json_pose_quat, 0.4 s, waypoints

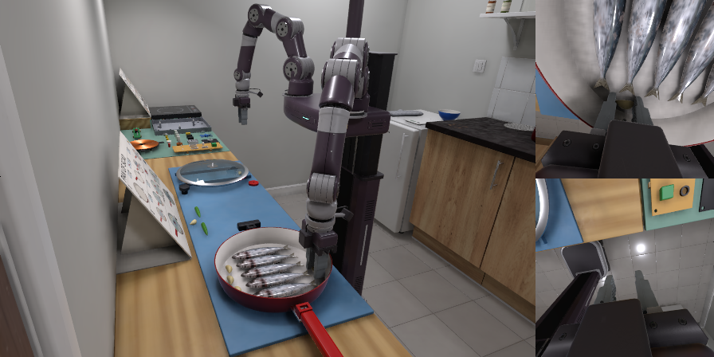R 219 -461 171, 0 0 -100, -1 -100 0, 35. L 346 537 32, 0 0 -100, -1 -100 0, 29. Base. Camera 732 1152 577, -35 -85 -39, -93 37 2
{"right": {"position": [0.219, -0.461, 0.171], "rotation": [0.002, -1.000, 0.004, 0.002], "gripper": 0.035}, "left": {"position": [0.346, 0.537, 0.032], "rotation": [0.000, -1.000, 0.003, 0.000], "gripper": 0.029}, "base": [0.000, 0.000, 0.000]}

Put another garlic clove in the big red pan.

{"left": {"position": [0.346, 0.538, 0.028], "gripper": 0.044}}
